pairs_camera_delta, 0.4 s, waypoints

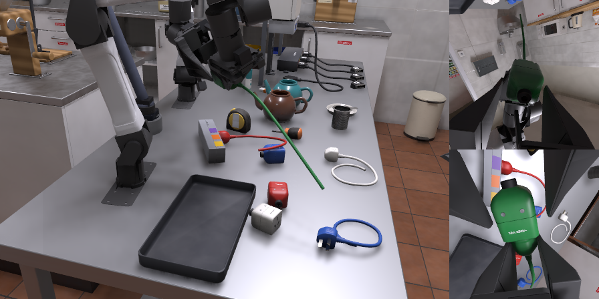R 19 -158 910, 28 70 66, 79 -56 26, 33. L -9 -188 934, 56 46 -69, 79 -56 26, 62. Camera 488, 3 -89 -45

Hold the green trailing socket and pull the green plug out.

R: rotation rx=+0.0 ry=+0.0 rz=-0.1 grip=-10 | L: position x=+0 y=+1 z=-1 rotation rx=+0.1 ry=+0.0 rz=+0.0 grip=-31
